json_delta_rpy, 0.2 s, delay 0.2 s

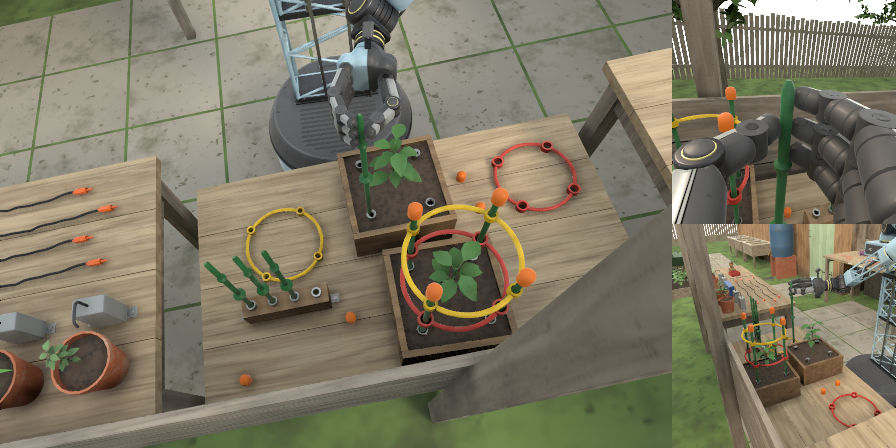R 741 72 495, 98 -18 -1, -18 -98 1, 6, tips 0 -14 175, 30 16 178, 0 15 178, -30 15 178. Base. Camera 1237 58 1158, -43 -6 -90, 8 99 -11

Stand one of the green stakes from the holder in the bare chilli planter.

{"arm": {"position": {"x": 0.0, "y": 0.2, "z": -0.8}, "grip": 0.00, "thumb": {"thumb_x": 0.0, "thumb_y": -1.5, "thumb_z": 1.0}}}
